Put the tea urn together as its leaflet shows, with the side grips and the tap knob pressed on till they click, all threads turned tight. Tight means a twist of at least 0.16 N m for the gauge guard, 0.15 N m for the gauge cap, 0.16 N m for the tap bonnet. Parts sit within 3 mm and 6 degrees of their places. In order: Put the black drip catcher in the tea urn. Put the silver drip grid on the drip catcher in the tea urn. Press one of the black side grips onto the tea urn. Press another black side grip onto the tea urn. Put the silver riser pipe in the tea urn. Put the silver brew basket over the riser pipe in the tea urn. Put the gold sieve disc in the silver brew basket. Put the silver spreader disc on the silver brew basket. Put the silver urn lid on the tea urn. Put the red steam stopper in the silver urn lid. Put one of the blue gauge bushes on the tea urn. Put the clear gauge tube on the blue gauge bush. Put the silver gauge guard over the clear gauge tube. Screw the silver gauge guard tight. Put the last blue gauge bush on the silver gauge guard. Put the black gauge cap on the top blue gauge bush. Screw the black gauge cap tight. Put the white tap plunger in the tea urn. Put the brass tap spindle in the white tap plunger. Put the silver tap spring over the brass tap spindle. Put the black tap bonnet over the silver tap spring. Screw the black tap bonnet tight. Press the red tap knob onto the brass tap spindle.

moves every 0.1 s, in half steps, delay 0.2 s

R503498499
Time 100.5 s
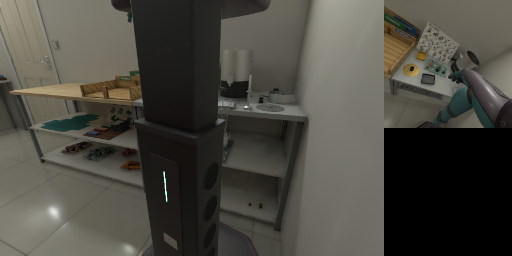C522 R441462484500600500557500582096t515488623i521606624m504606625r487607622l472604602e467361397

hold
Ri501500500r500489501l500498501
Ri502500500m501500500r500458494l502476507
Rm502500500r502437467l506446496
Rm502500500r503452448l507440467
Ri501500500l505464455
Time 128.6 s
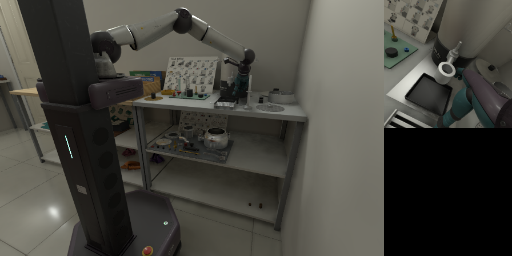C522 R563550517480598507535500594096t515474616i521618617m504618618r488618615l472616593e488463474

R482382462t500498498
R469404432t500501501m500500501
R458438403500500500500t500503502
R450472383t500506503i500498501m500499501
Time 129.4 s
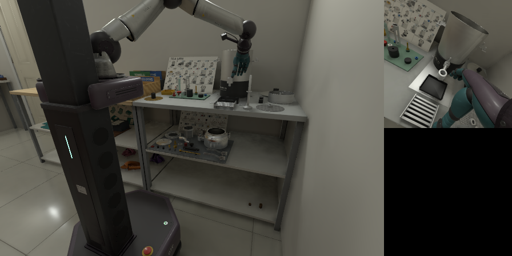C522 R556525498481598508536500593096t515482619i521612620m504614620r488617616l471614596e478440467

R480524459
Rt500499500
R495506490
hold
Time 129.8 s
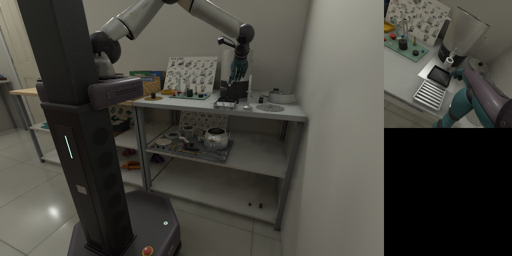C522 R550531485480598508536500593096t515479618i521615619m504616620r488617616l471614596e478438464

hold
R498498499
hold
R496498501497506497500
R496498501496514494500
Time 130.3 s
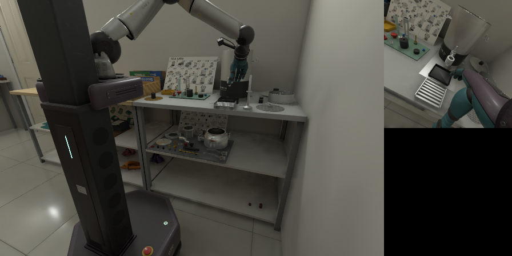C522 R550532484480598507535500594096t515478618i521615619m504616619r488617616l471614596e478438464

R493496502491524488500
R491498501488532485500
R490496503485536482500
R490498503484540480500
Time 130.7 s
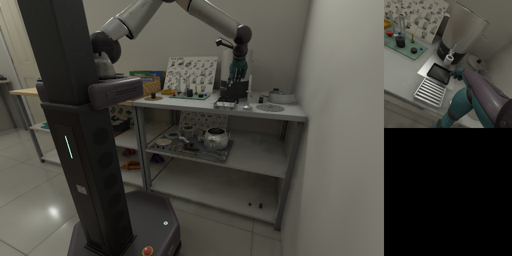C522 R550532485483598506541501591096t515478618i521615619m504616619r488617616l471614596e476436465

R490498503484542480500
R490498503484544480500
R490498503484544480500e436480539
R488498504483544481500e436488543
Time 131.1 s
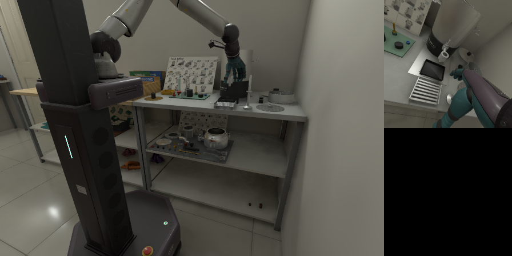C522 R549532485494600500560503580096t515478618i521615619m504616619r488617616l471614596e466430469

R487498506485544482500e437496548
R487498506486544485500
R487500508489546488500
R484500509493548491500
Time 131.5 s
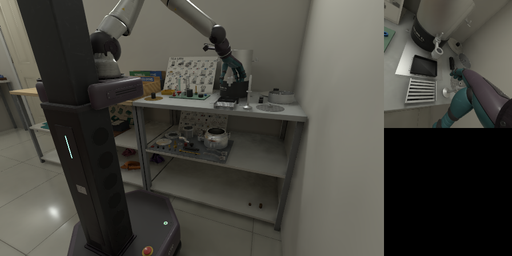C522 R548532486504600492579502562096t515478618i521615619m504616619r488617616l471614596e456427476

R484508509500548494500
R487514508508546496500
R490522505515546499500
R491530501520546498500
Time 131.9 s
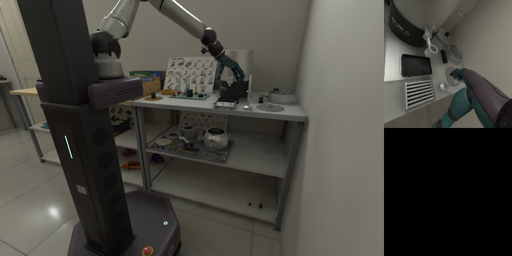C522 R546532487506599486592500539096t515478618i521615619m504616619r488617616l471614596e446431486

R492534499522546499500
R492538499524544498500e494538536
R494540498524542498500e498536531
R495542496526542498500
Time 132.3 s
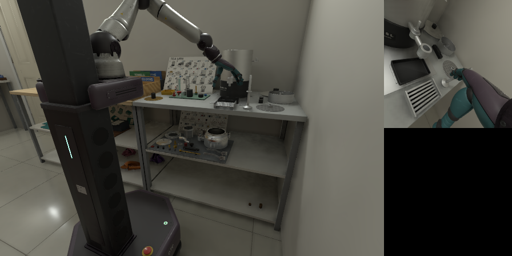C522 R544537488504600494599497513096t515478618i521615619m504616619r488617616l471614596e442437493

R495542496526542498500
R495540496526544498500
R494542498524542498500
R494542498522538497500
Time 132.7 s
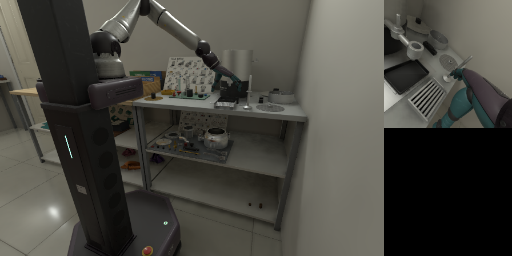C522 R543543488505600507599496488096t515478618i521615619m504616619r488617616l471614596e442442498

R494544498515526499500
R497540497511516500500
R499530497
hold
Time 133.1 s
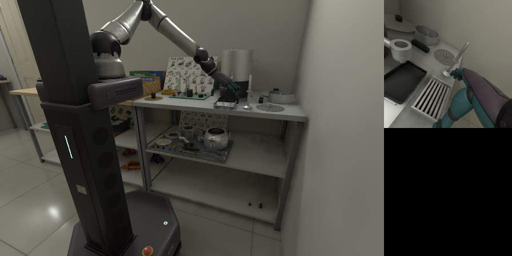C522 R543550489509598518594497467096t515478618i521615619m504616619r488617616l471614596e443447501

hold
R499500497
hold
hold
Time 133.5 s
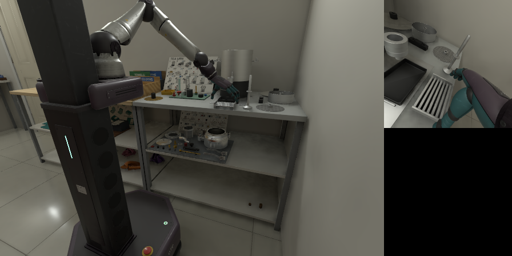C522 R543554489510597520593498464096t515478618i521615619m504616619r488617616l471614596e446448500

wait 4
R501500498
hold
hold
R499514497e504514508
R498528499
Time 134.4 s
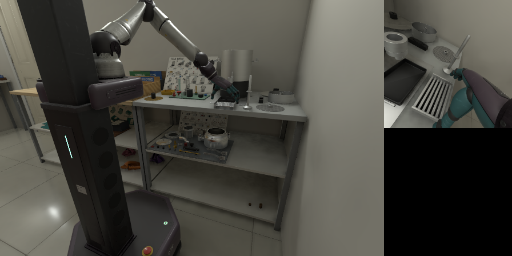C522 R543554489510597520593498464096t515478618i521615619m504616619r488617616l471614596e446448500

R498538499
R500534500
R500522500
hold
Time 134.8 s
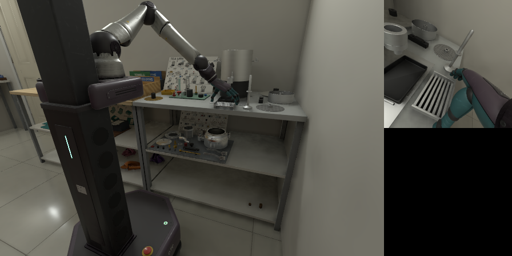C522 R543559489510597520593498464096t515478618i521615619m504616619r488617616l471614596e446451502

R499504497
Rt500505503i500493504m500496503r500495503l501495504
hold
Ri500493504m500495503r500495503l500496503
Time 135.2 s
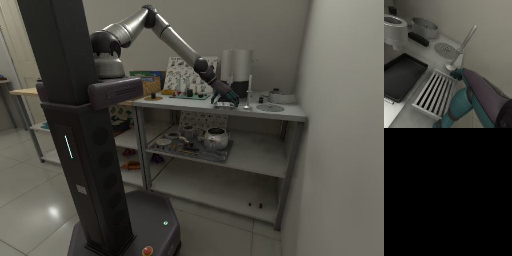C522 R543561489510597520593498464096t515479618i521615619m504616620r488617616l471613596e447454504

Rt500505503i500498501m500495503r500495503l500492505
Rt500501500m500495503r500495503
Rm500495502r500495502
Rt500501500m500494501r500494501
